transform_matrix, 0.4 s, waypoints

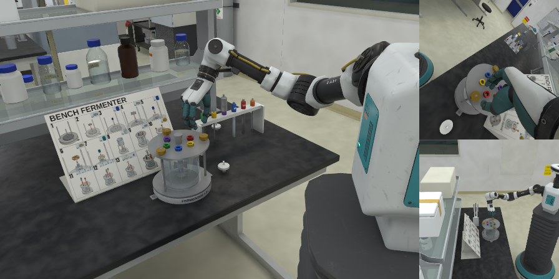R 461 -466 230, 0 0 -100, 54 84 0, 36, tips 14 21 124, 24 72 125, 7 72 125, -10 40 66, -21 39 59. Base. Camera 216 544 710, 18 -87 -46, -98 -19 -4
matrix: -0.842 0.539 0.001 0.461 0.539 0.842 -0.005 -0.466 -0.003 -0.004 -1.000 0.230; gripper: 0.036; thumb: 0.014 0.021 0.124; index: 0.024 0.072 0.125; middle: 0.007 0.072 0.125; ring: -0.010 0.040 0.066; little: -0.021 0.039 0.059
base: 0.000 0.000 0.000

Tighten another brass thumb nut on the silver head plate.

matrix: -0.902 0.432 0.004 0.446 0.432 0.902 0.000 -0.464 -0.003 0.002 -1.000 0.212; thumb: 0.014 0.021 0.125; index: 0.024 0.073 0.125; ring: -0.010 0.041 0.066; little: -0.021 0.039 0.060
